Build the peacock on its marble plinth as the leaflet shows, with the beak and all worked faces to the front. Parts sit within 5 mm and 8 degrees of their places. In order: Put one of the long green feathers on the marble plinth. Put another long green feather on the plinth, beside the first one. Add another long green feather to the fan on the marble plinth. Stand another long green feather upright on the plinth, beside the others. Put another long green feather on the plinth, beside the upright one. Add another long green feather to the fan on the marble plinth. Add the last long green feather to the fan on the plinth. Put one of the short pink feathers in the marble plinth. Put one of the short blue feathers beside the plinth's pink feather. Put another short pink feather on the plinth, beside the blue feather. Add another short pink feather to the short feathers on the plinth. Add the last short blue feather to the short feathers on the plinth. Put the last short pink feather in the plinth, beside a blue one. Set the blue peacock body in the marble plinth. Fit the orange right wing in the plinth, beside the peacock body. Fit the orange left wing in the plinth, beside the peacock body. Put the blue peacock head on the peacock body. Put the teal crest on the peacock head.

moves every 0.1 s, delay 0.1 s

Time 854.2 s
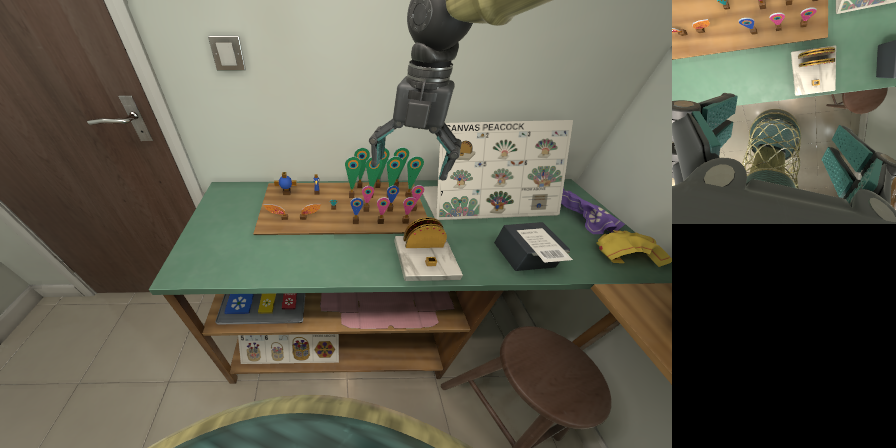C542 R533567363501600500592499461112e593467268 E523542

hold
B500500502
B500500507
B500500514
B500500522
R499500500 B500500529
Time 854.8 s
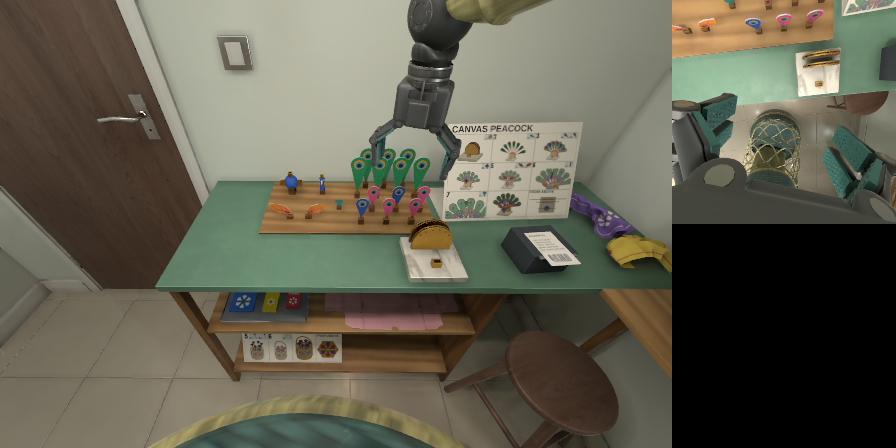C542 R533567363501600500592499461112e593467268 E523542

B500500536
R499500500 B500500543
B500500549
R498500501 B500500554
B500500559
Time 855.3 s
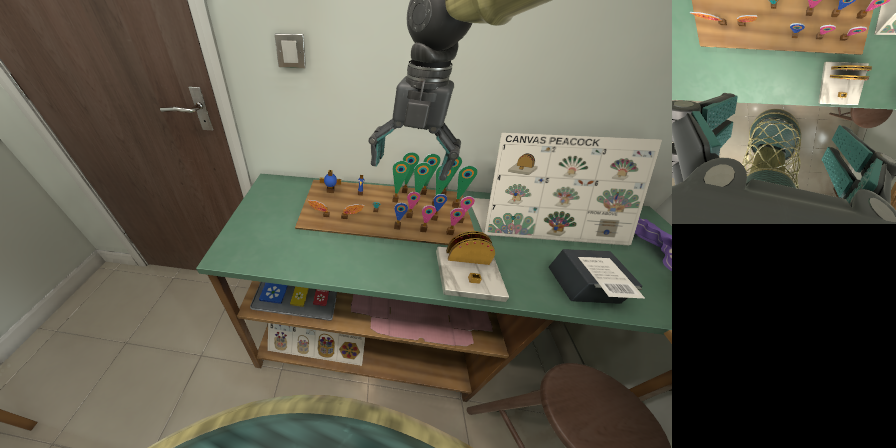C542 R533567364501600500592499461112e594467265 E523542

B500500564
B500500569
B500500573
B500500576
B500500579
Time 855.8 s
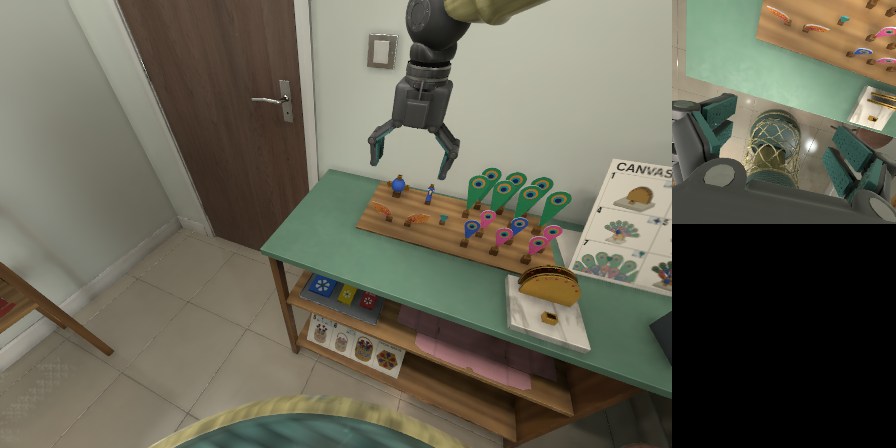C542 R533567364501600500592499461112e592467268 E523542

B500500581
R499500500 B500500582
B500500583
B500500583
B500500582
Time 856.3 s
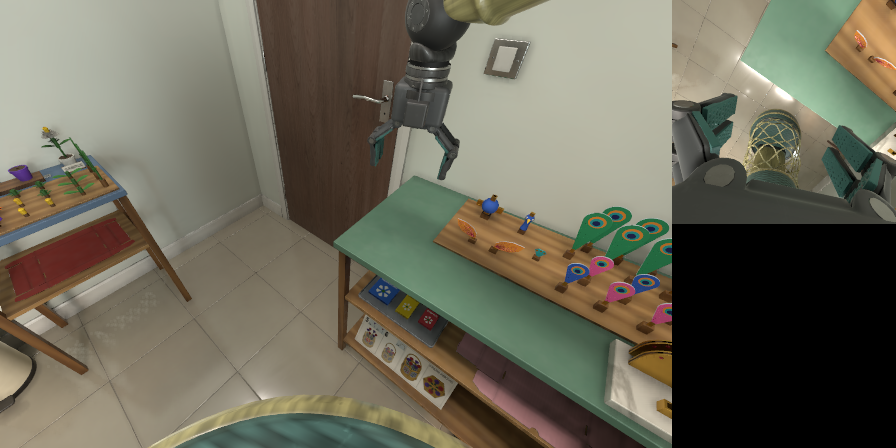C542 R533567364501600500592499461112e592467268 E523542

B500500581
B500500580
B500500577
B500500574
B500500570
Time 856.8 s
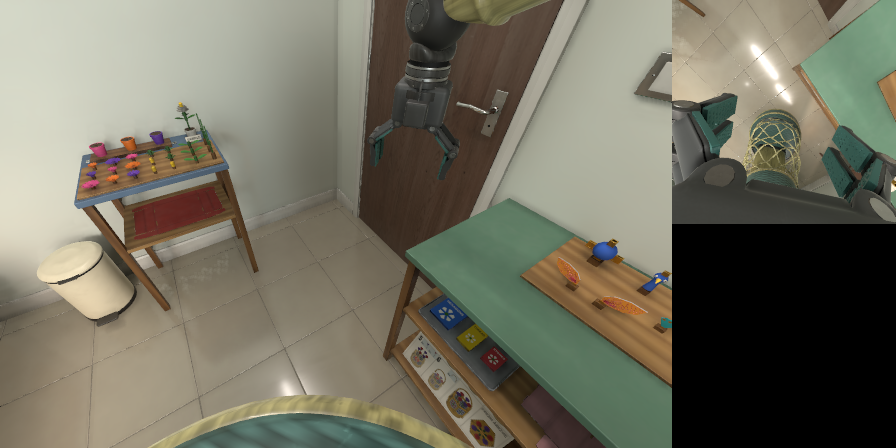C542 R533567364501600500592499461112e592467268 E523542

B500500566
B500500561
B500500556
B500500550
R501500499 B500500544
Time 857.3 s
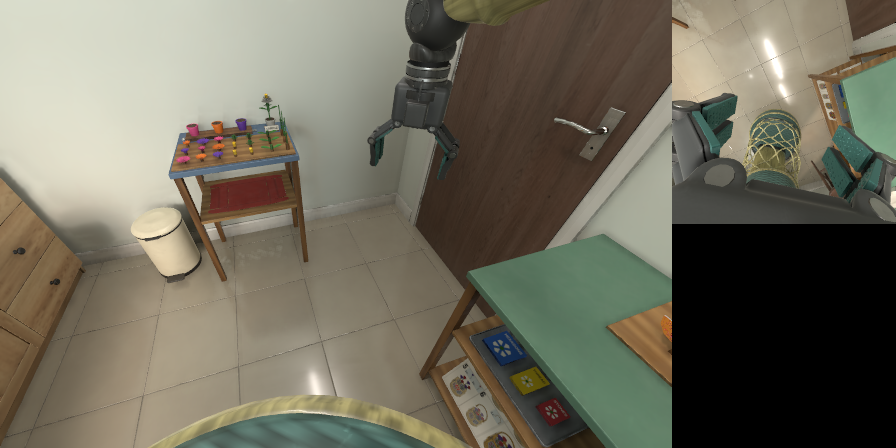C542 R533567364501600500592499461112e592467268 E523542

B500500537
B500500531
B500500524
R500499500 B500500517
R501499499 B500500510
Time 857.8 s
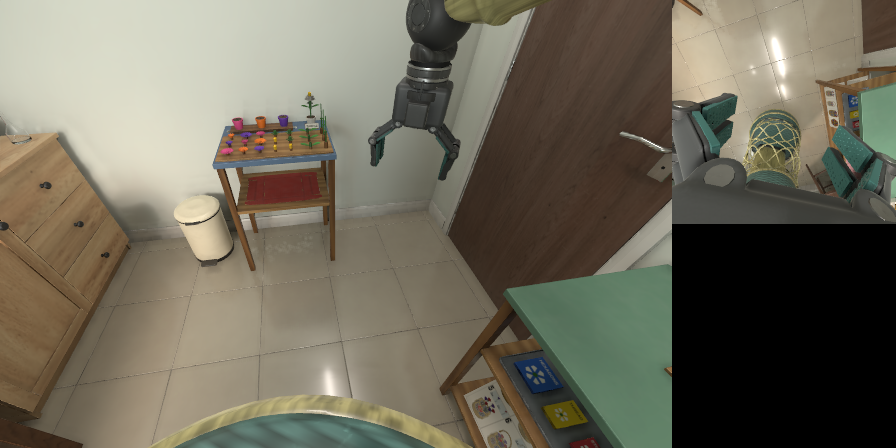C542 R533567363501600500592499461112e592467268 E523542

B502500503
R501500500 B509500500
B520500499
B531500499
B542500499
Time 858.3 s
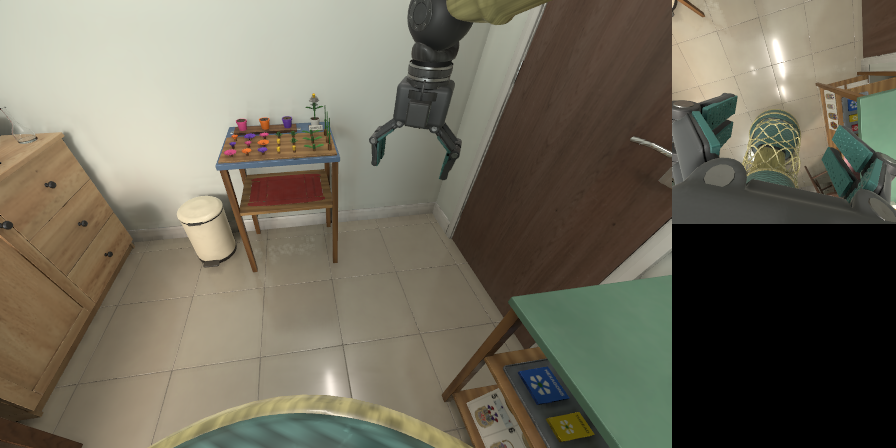C542 R533567363501600500592499461112e593467268 E523542

B551500500
B557500500
B561500499
B564500499
B564500500
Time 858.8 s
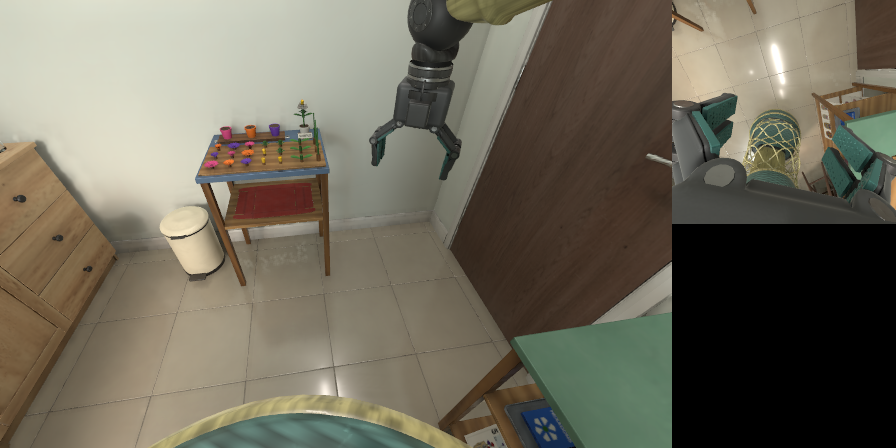C542 R533567363501600500592499461112e593467268 E523542

B561500500
B556500500
B549500500
B539500500
B528500500
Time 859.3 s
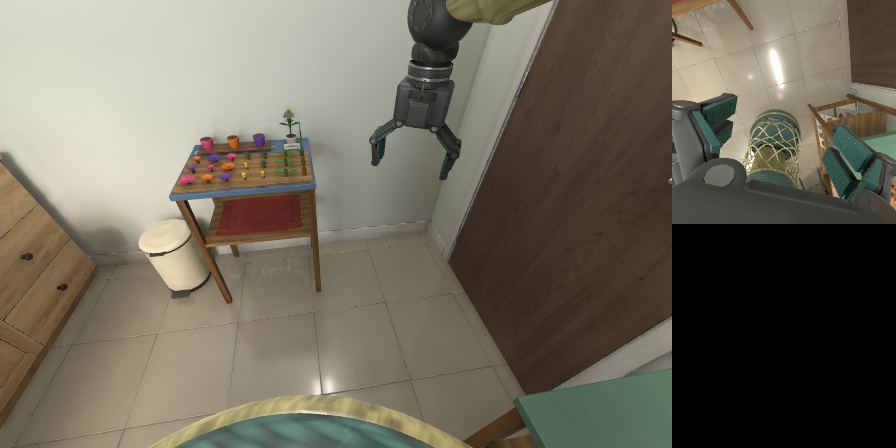C542 R533567363501600499592499461112e592467267 E523542

B517500500
B506500499
B501500495
B499500489
B499500481
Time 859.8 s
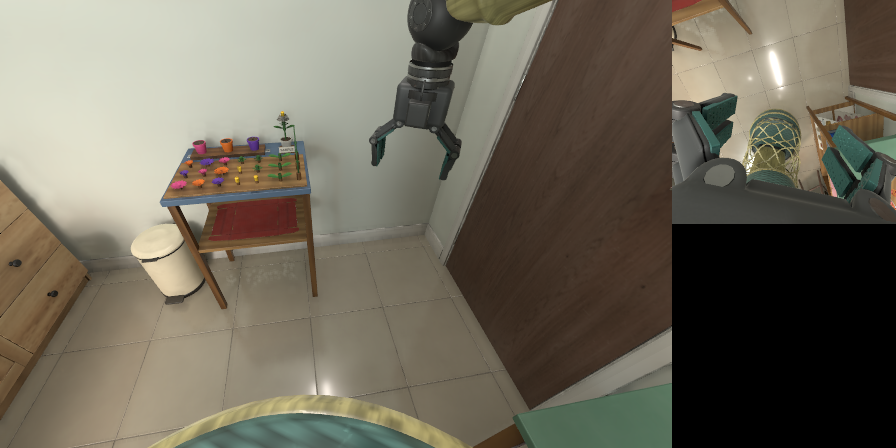C542 R533567363501600500592499461112e593467267 E523542

B499500474
B499500468
R500500499 B500500462
B500500456
R501500500 B500500450
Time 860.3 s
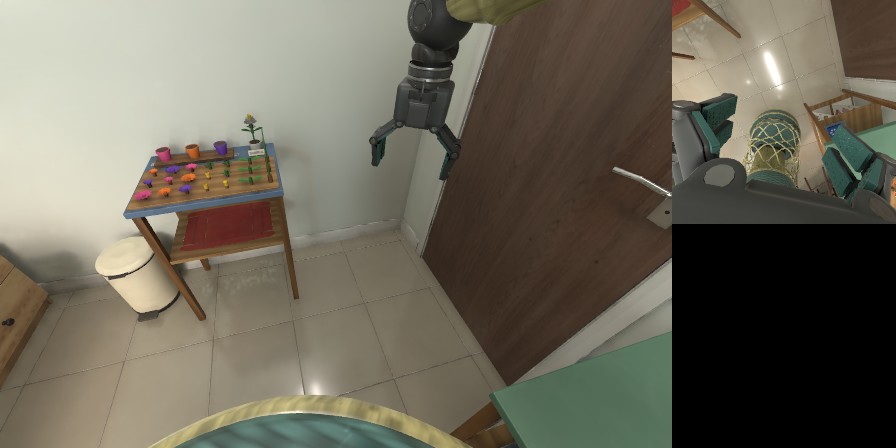C542 R533567363501600500592499461112e593467267 E523542

B500500444
B500500439
B500500435
R500500500 B500500431
B500500427
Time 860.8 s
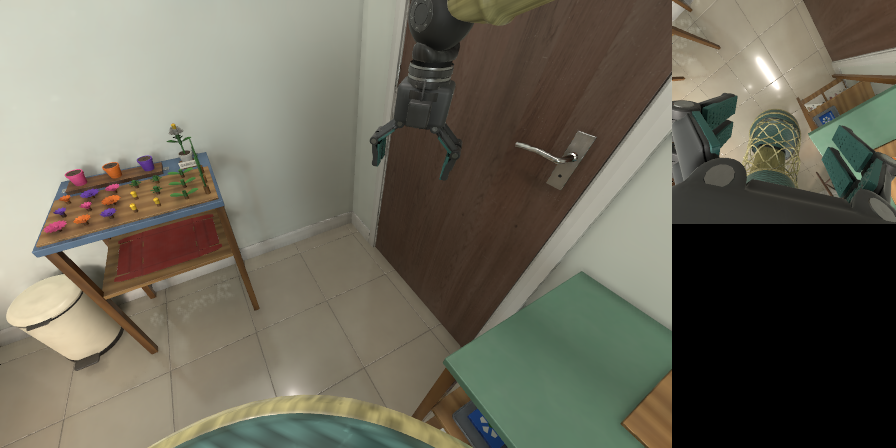C542 R534567363501600500592499461112e593467267 E523542

B500500424
R500500499 B500500421
B500500419
B500500418
R500499500 B500500417
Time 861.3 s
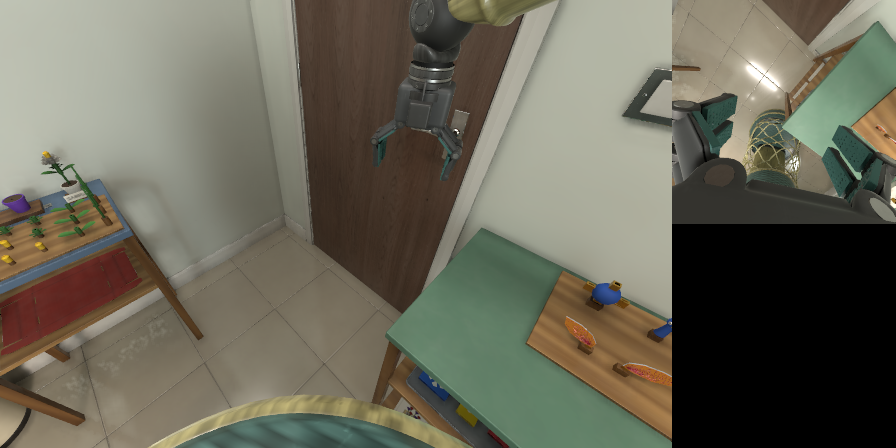C542 R534567363501600500592499461112e593467267 E523542

B500500416
B500500417
B500500418
B500500419
B500500421
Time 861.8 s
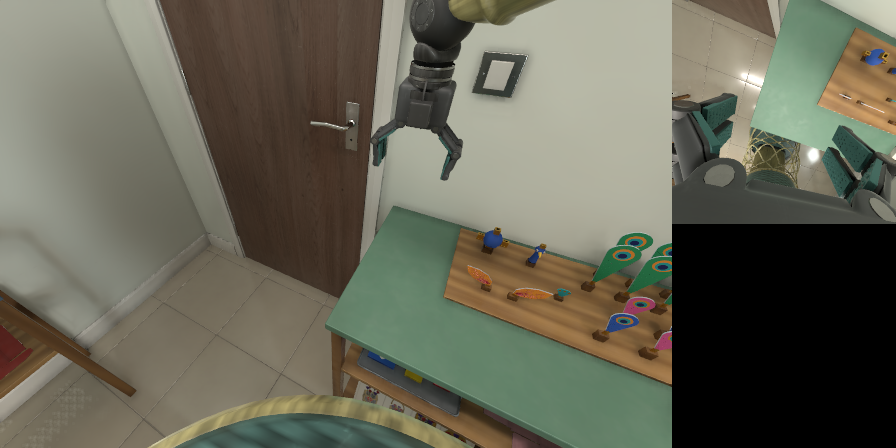C542 R534567363500600500592499461112e592467270 E523542

B500500423
B500500426
B500500430
R499500500 B500500435
B500500439
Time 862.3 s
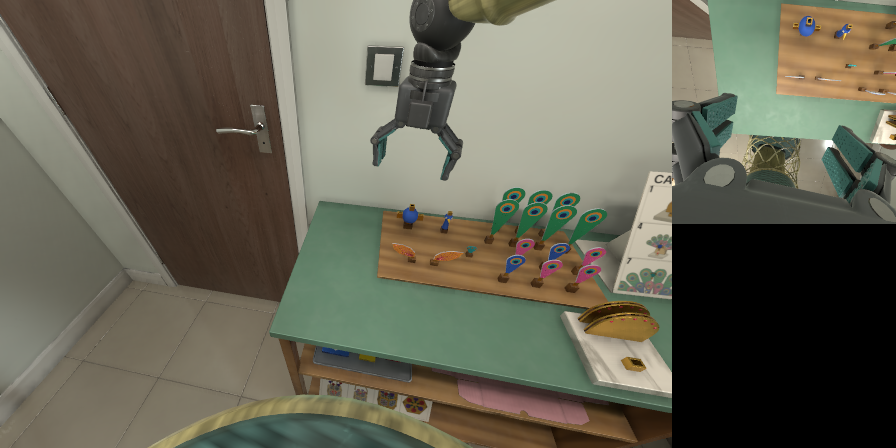C542 R534567363500600500592500461112e593467267 E523542

B500500443
B500500449
R499500500 B500500455
B500500460
B500500466
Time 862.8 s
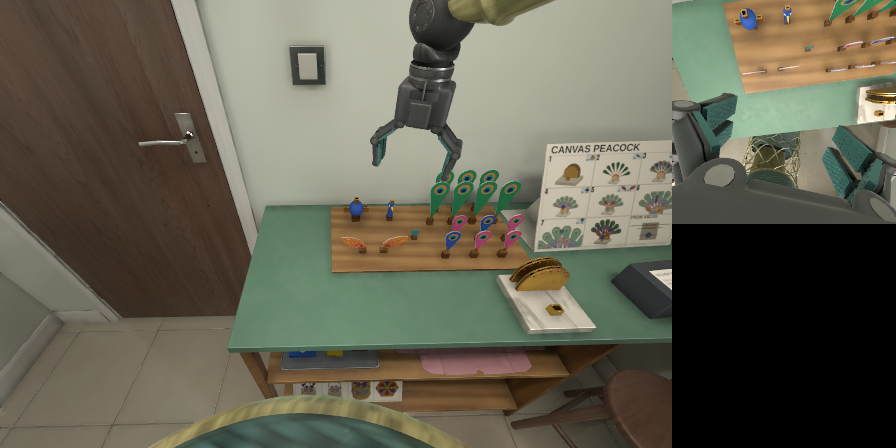C542 R534567363500600500592499461112e592467269 E523542

R499500500 B500500474
B500500481
B500500487
R498499501 B500500493
R499499500
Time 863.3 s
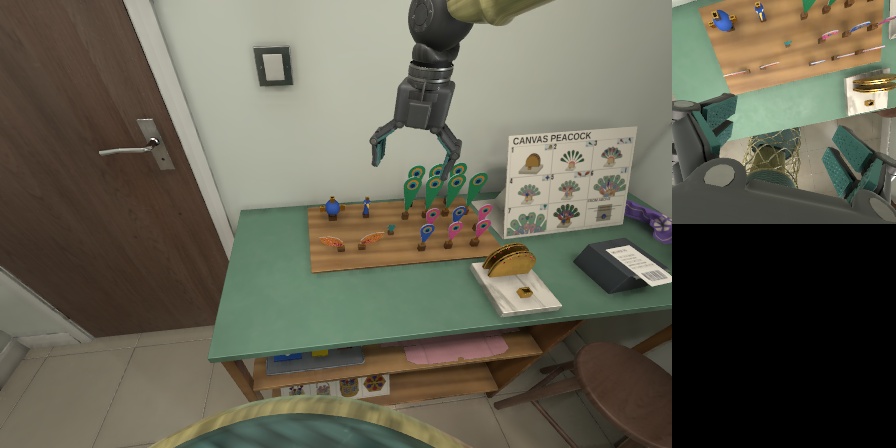C542 R533567363501600500592499461112e592467268 E523542

R499500500
hold
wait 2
E488498
E462495
E434491
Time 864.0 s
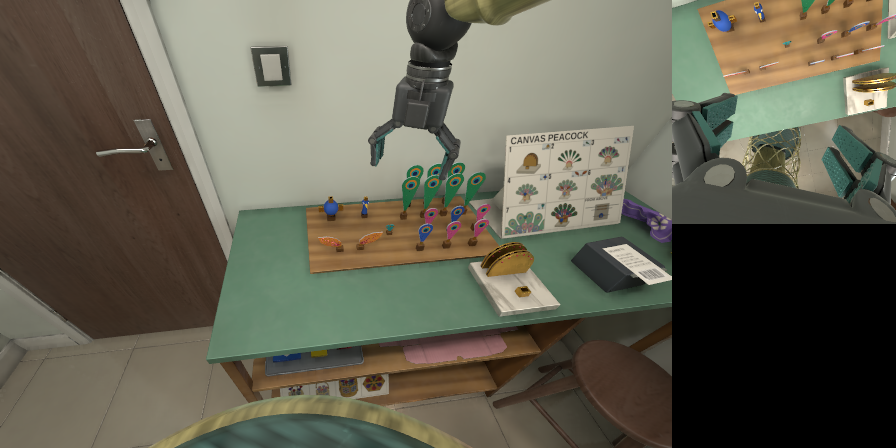C542 R530567364501600500593499463112e591467270 E521542

E418489
E423490
E449493
hold
hold
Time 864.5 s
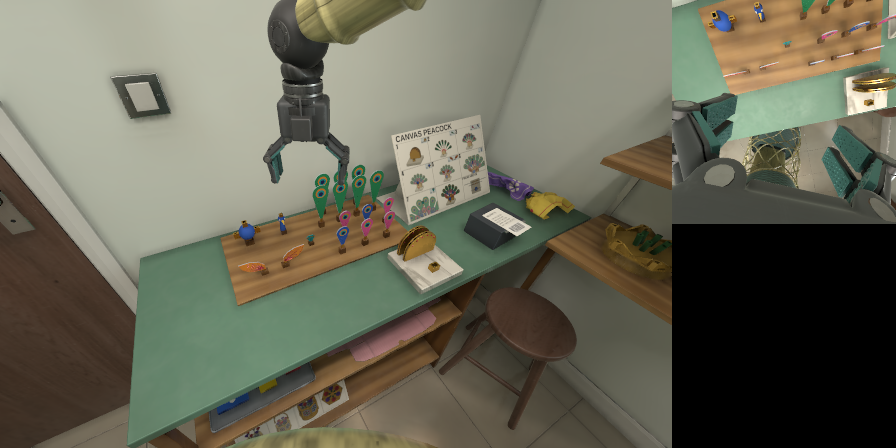C539 R479568366501600500600499499112e571468300 E500539

hold
hold
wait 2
R500500501500499500460
R500501502500498500460
R501502505501497501460
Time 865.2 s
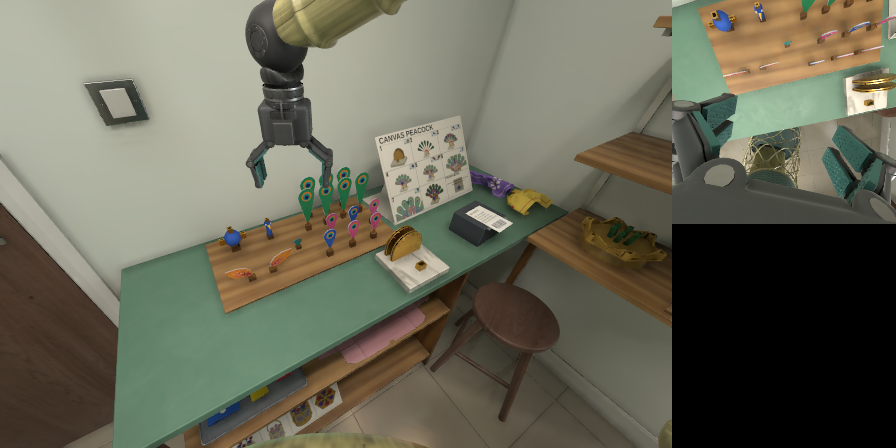C539 R478568366501600500600499501104e570468302 E500539

R502502508501495502460
R503503511501491503460
R504504514502488503469
R504506517503486504500
R504506519503484504500
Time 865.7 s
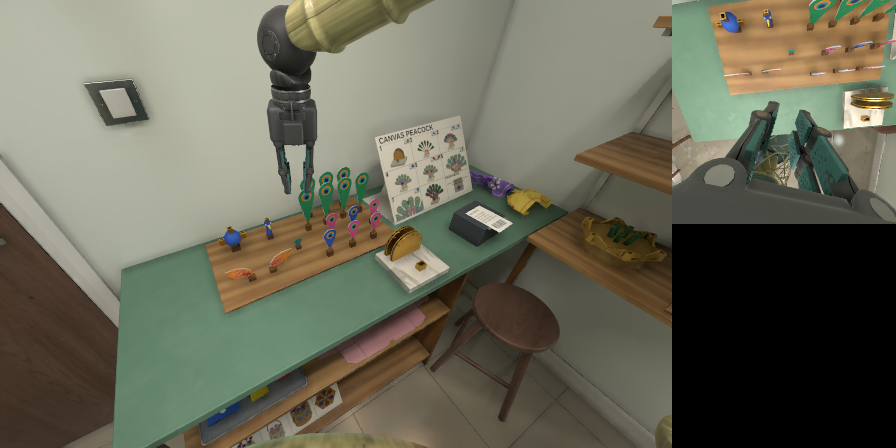C539 R479570372496600502598504517026e576473307 E500539

R505506520503483505500e522520520
R505506521503482505500e524522520
R506507521503482505500e522522519
R505506520503482505500e521523518
R505506520503482505500
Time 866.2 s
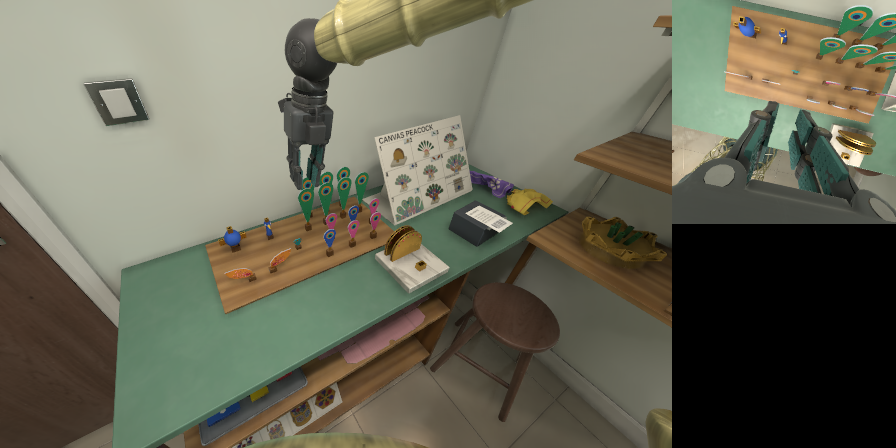C539 R482573383486599504587510549026e588485317 E500539

R505507520503482505500
R505507520503482505500
R505506521503482505500
R505506521503482505500
R505507521503482505500e516529517
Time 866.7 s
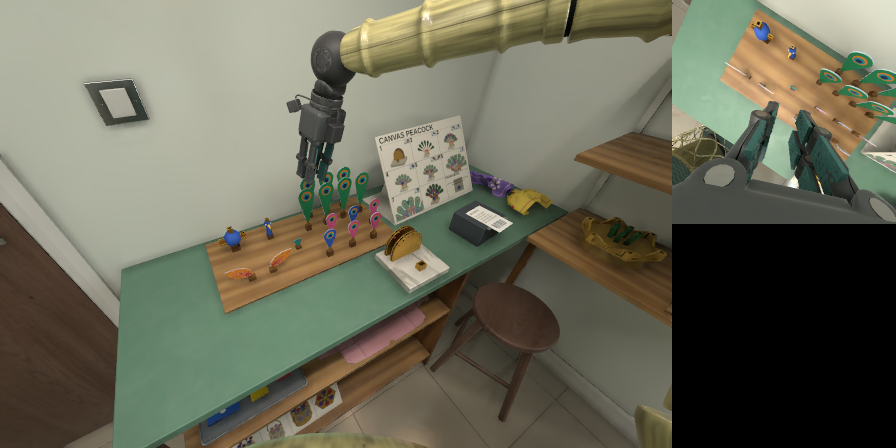C539 R485577395475597502563514576026e597498327 E500539

R504507520503482505500e514530517
R505507521503482505500e511528516
R505506521503482505500e510527515
R504506520503482506500e508528515
R504507520503482505500e505528514
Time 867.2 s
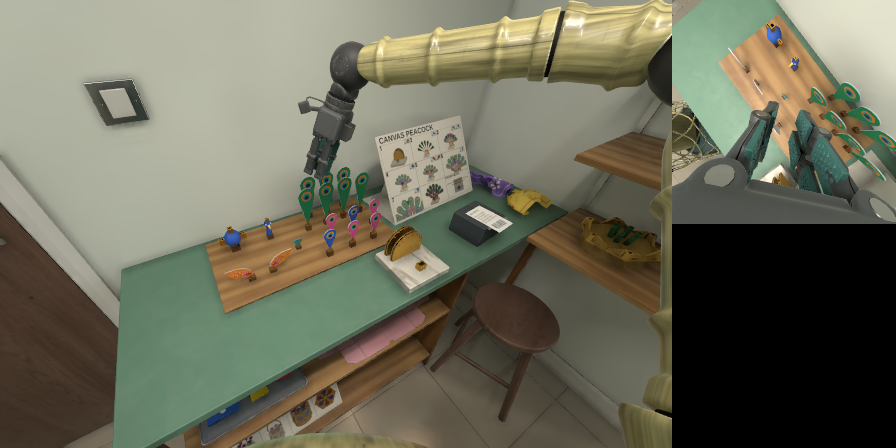C539 R487580406466594497531514594026e603514336 E500539

R505507521503482505500
R504507521503482505500
R504507521503483505500
R504507521503483505500
R504506521503482505500
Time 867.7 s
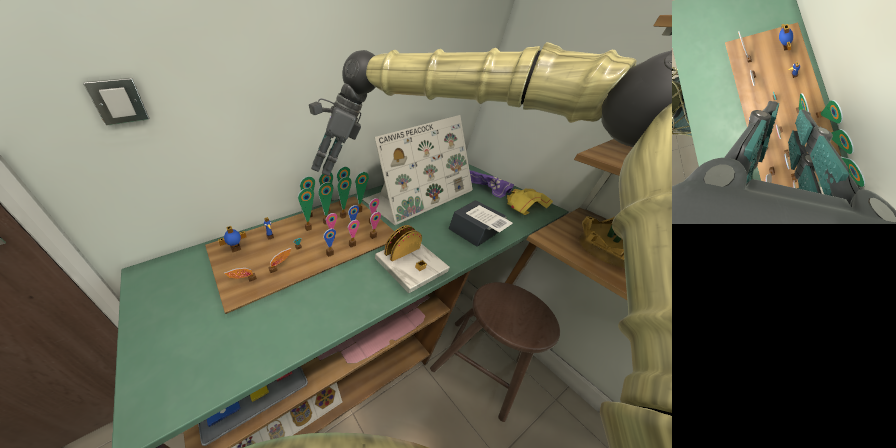C539 R490584419459590488493510599026e602528343 E500539

R504507521503482505500
R503507521503482505500
R503509519503484505500e490524513
R503511517503486504500
R503512513502488503500
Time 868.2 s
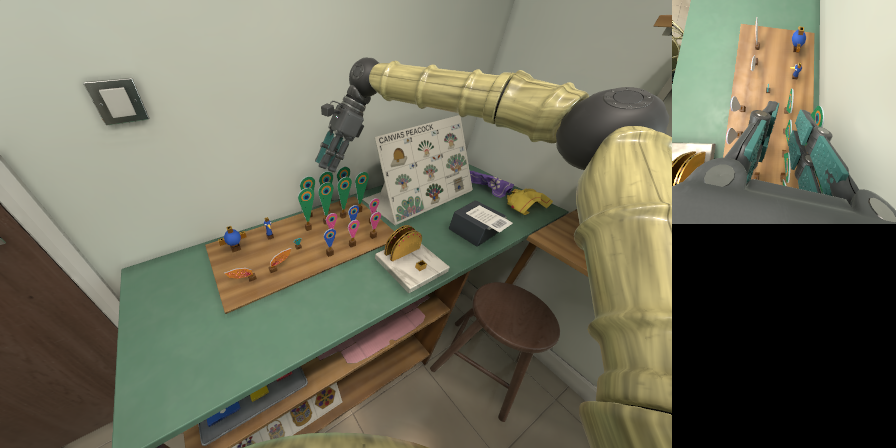C539 R492589430456587479461503592026e596540350 E500539

R501511510502490502500
R501510507502494502500
R501509505501496501500
R501506502
R499505501
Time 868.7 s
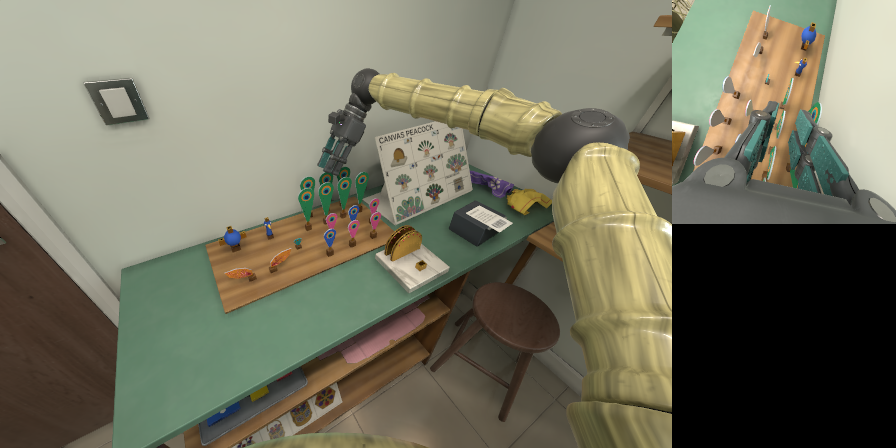C539 R493594434457587475450500587026e593545353 E500539

hold
hold
hold
R498500500
R497502500
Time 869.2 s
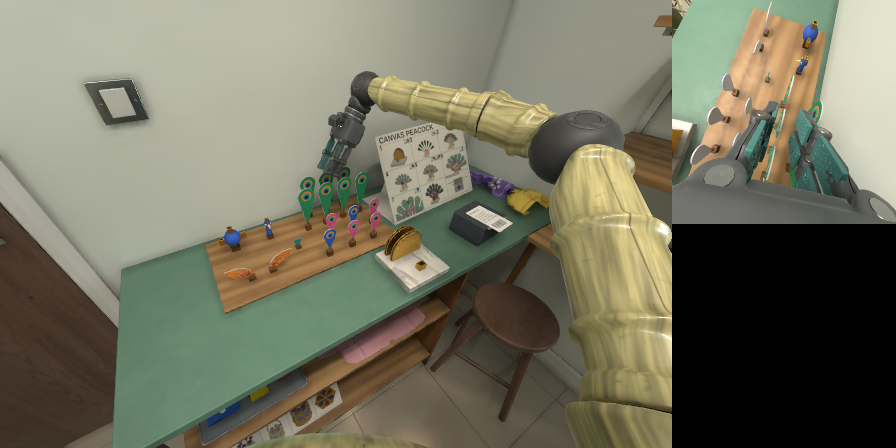C539 R493595434457587475451500587026e593545353 E500539

R495507500
R495512501
R495519501
R496523501e500513503
R498523500e502514503
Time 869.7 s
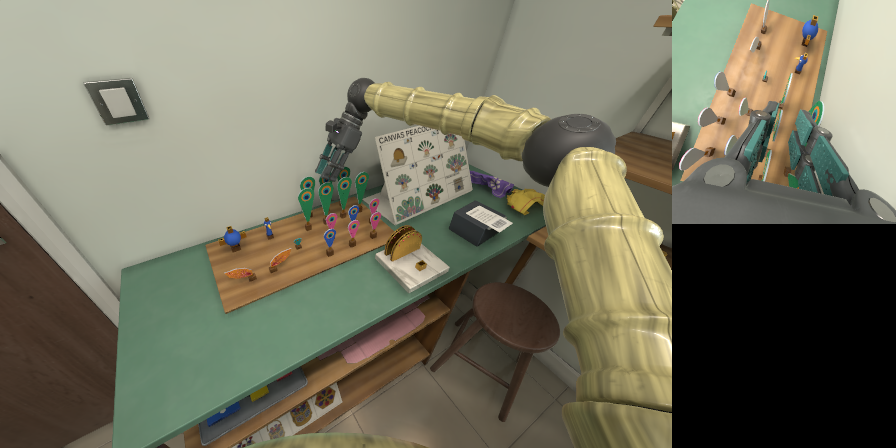C539 R491602434457587475450500587026e591549355 E500539

R500521500
R500515500
R499508500
R499504500
hold
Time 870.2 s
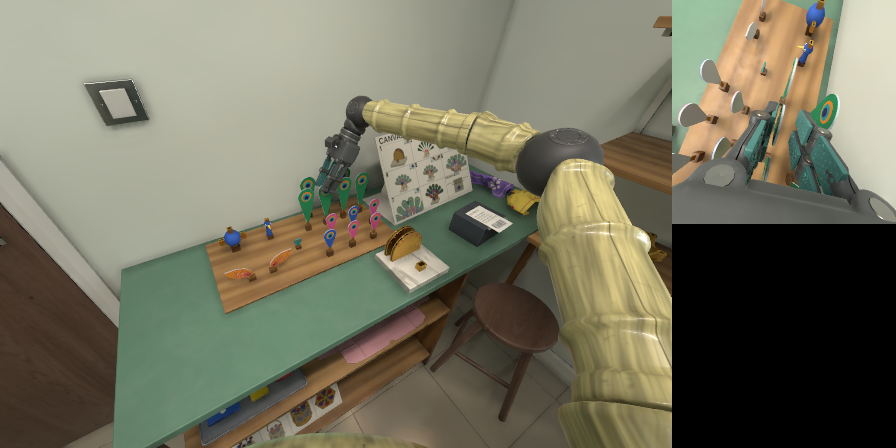C539 R490610434457587475451500587026e592553355 E500539

hold
R500499500500500500474
hold
hold
hold
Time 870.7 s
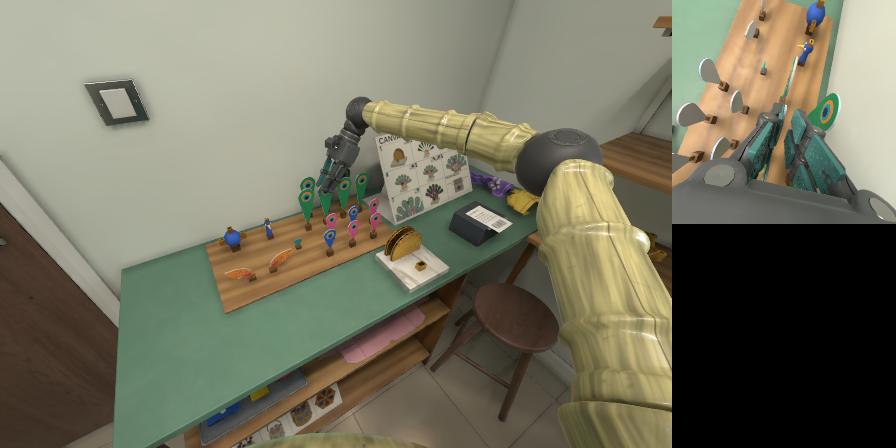C539 R490610434457587475451500587003e592553355 E500539

hold
hold
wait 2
R500498500
R500496500
R500490500
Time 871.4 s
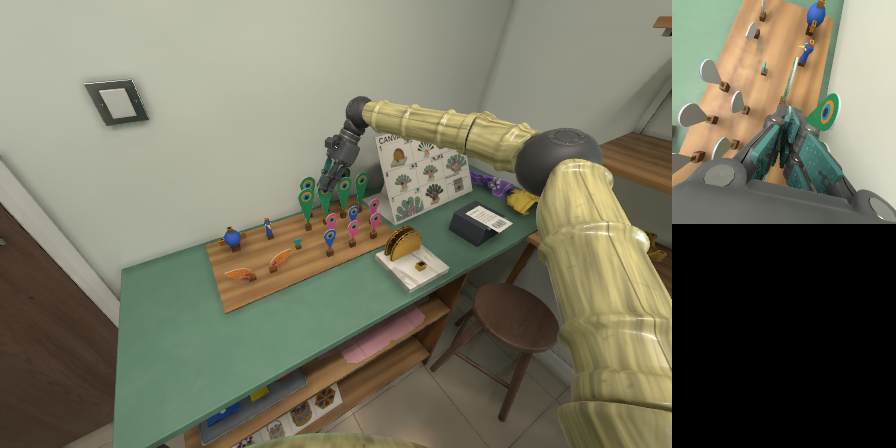C539 R491609434457587475451501587002e592552355 E500539

R499485499501500500500
R499479498
R499475496502500499500
R500472492502500496500e501482495
R499470487503500494500e501479494
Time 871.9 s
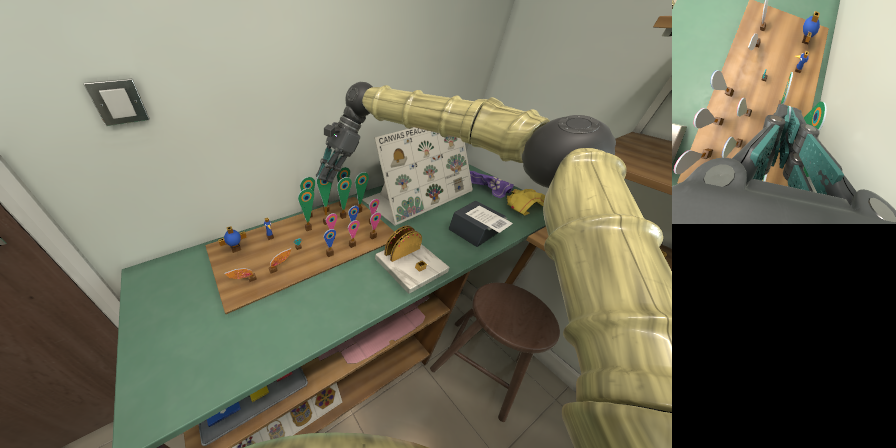C539 R490596432460589478451500587002e592545353 E500539

R498470482504500492500
R498473476505500490500
R498478470507500487500
R498483466508500485500
R499489463508500484500e498462483
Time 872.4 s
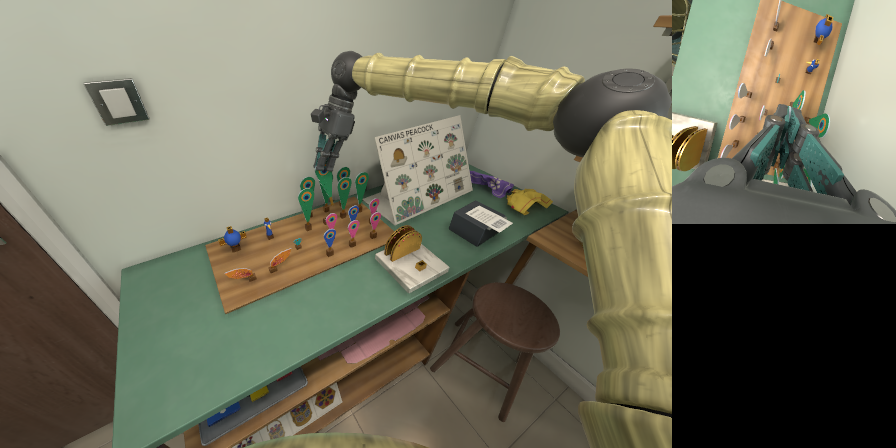C539 R490584416481598490451500587002e593526346 E500539

R501495462508500483500e496465483
R503500461509500483500e494466483
R503505461509500483500e491467484
R503511460508500483500e487469485
R504516461508500483500e483472487
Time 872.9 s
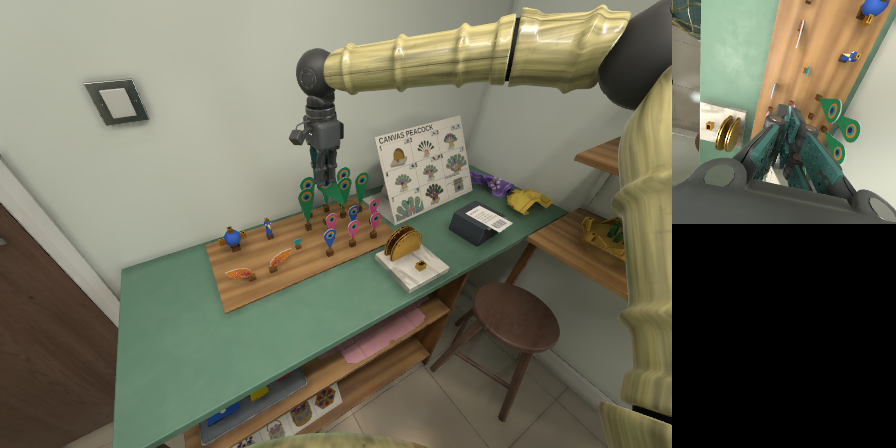C539 R491587397510599506451500587002e590508337 E500539

R505520462509500483500e479475489
R506524463509500483500e475478491
R507527466508500484500e472482493
R508529470507500485500e470486496
R510528476506500487500e473491499
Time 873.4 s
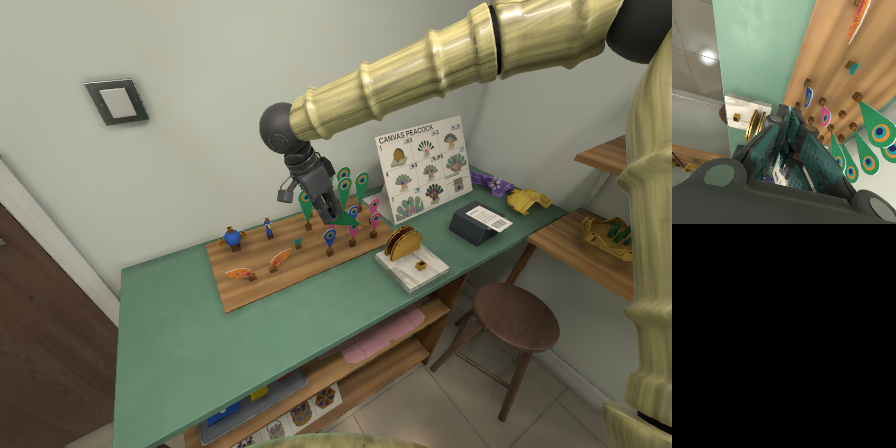C539 R496602377541588523451500587002e577496332 E500539

R512526481505501489500e477495501
R512521488504501492500e483498502
R511517493503500494500e490500502
R509512498e496502502
R507507501501500498500e500502502
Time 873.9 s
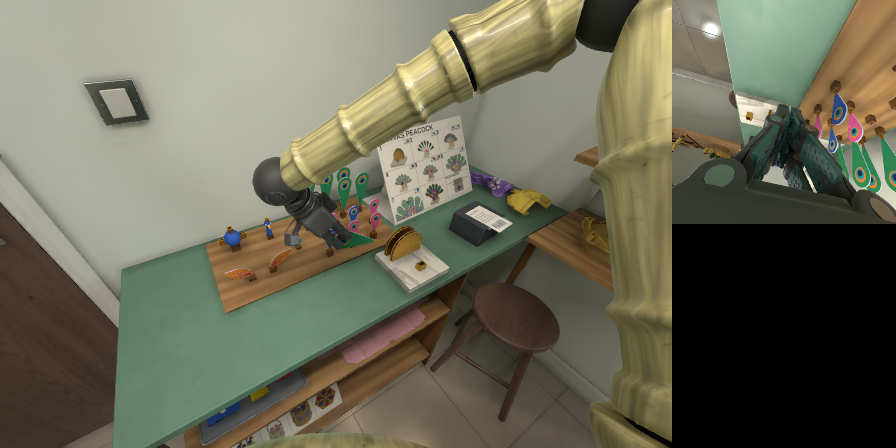C539 R502611372551582527451501587002e569495333 E500539

R505503502
R503502501
hold
hold
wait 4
R501500501
